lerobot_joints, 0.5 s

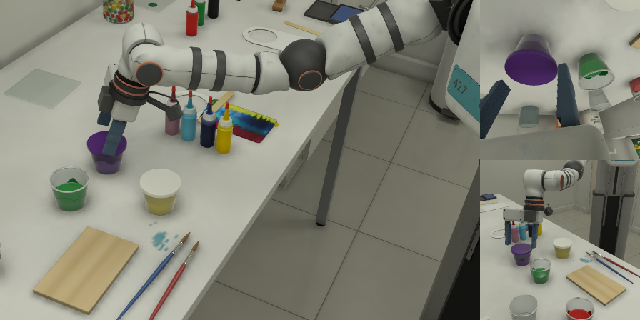R joints 51 12 46 8 -81 -3, 601 -325 77, 29 -2 -96, 9 100 0, 84. Torso joints 773. Camera 786 664 839, -32 -72 -61, -93 34 9
{"j1.pos": 51.2, "j2.pos": 11.8, "j3.pos": 45.9, "j4.pos": 8.5, "j5.pos": -80.6, "j6.pos": -3.1, "grip.pos": 87, "t1.pos": 773.1}

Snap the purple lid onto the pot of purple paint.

{"j1.pos": 47.0, "j2.pos": 13.1, "j3.pos": 67.0, "j4.pos": 10.0, "j5.pos": -97.5, "j6.pos": -0.3, "grip.pos": 100, "t1.pos": 773.1}
